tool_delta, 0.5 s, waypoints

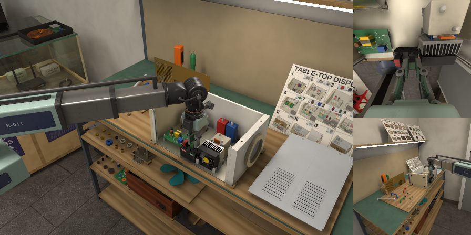R 49 723 810, 0 100 0, 77 0 -64, 15. Base. Camera 829, -1 60 80, 100 2 0

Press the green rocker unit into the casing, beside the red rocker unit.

R501499512500500500492 B500500500
